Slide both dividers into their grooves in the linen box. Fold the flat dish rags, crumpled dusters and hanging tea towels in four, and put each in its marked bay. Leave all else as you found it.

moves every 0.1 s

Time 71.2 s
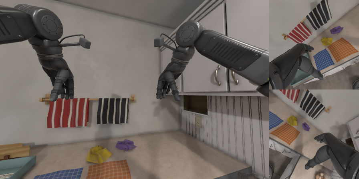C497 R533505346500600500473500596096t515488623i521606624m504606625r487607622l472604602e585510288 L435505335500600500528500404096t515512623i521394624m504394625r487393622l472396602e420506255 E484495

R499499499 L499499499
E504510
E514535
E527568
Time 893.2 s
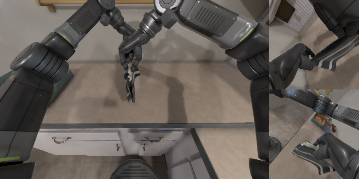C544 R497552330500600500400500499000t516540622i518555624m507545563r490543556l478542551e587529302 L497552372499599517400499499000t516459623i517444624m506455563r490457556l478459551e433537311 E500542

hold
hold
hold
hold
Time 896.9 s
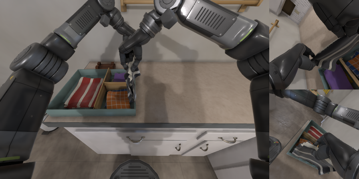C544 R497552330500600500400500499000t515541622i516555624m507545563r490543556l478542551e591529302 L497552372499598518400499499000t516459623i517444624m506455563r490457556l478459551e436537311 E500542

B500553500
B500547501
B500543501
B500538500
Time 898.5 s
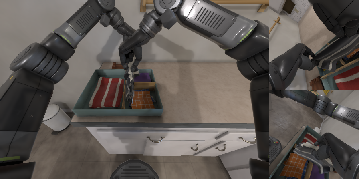C544 R497552330500600500400500499000t515541622i516555624m507545563r490543556l478542551e587529303 L497552372499598518400499499000t516459623i517444624m506455563r490457556l478459551e433537311 E500542

hold
R500504501 L500504500
R500509503500501500500 L500509502499501500500
R498516505 L499514505
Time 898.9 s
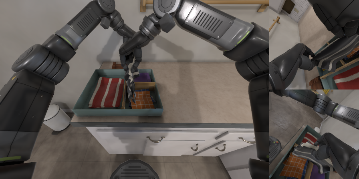C544 R497554331500600500400500499000t515541622i516555624m507545563r490543556l478542551e587530303 L497554373499599517400499499000t516459623i517444624m506455563r490457556l478459551e433538311 E500542

R497517506500502500500 L498516507498502499500
R492517507 L493516507
R487515507 L487515507
R480512506 L480512506
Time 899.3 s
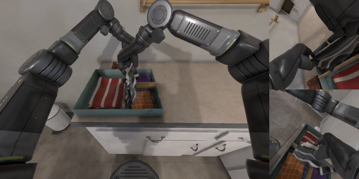C544 R493561334500600500400500501000t515541622i516555624m507545563r490543556l478542551e585533305 L494561376500599515400500501000t516459623i517444624m506455563r490457556l478459551e433542312 E500542

R475511505 L474510505
R473510504e477501508 L473510504
R473510503e476499507 L473510503500500499500
R475509503501500498500 L475509502500500498500
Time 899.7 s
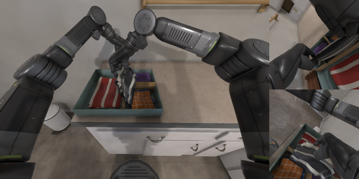C544 R484565336501600500400501501000t515541622i516555624m507545563r490543556l478542551e578534308 L484565378501599515400501501000t516459623i517444624m506455563r490457556l478459551e427545311 E500542

R476509502501500497500 L475509502500500497500
R476509501501500497500 L476509501500500497500
R476511501500500497500 L476511501500500496500
R476512501500500497500 L476512500500500496500e481511494
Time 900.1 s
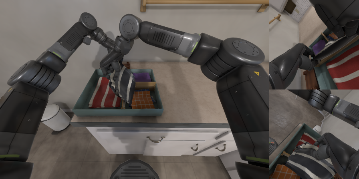C544 R474570337506600500400506501000t515541622i516555624m507545563r490543556l478542551e567534310 L475570379506599515400506501000t516459623i517444624m506455563r490457556l478459551e420550310 E500542

R477513501500500496500 L476513501500500497500e483508494
R477513500500500497500 L477513500500500497500
R478514499500500497500 L478514500500500497500
R479515499501500497500 L479514499500500496500
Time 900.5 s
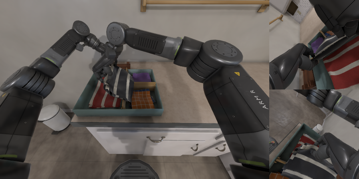C544 R465575337510599499401510501000t515541622i516555624m507545563r490543556l478542551e557535311 L466575379510598515401510501000t516459623i517444624m506455563r490457556l478459551e414554307 E500542

R479515499501500496500 L479515499500500496500
R479515499501500495500e470503498 L480516499500500495500
R479516499500500495500e468503497 L479516499500500495500
R480517499500500495500 L480517499500500495500
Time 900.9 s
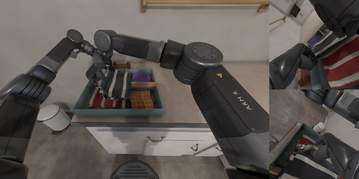C544 R457582338517599500401517501000t515541622i516555624m507545563r490543556l478542551e546536310 L458582379517597515401517501000t516459623i517444624m506455563r490457556l478459551e408559305 E500542

R481517499500500495500 L480516499500500495500
R482517499501500495500 L482518499500500495500
R482518499501500496500 L482519499500500495500t501484494
R483518499500500496500 L483518499500500496500
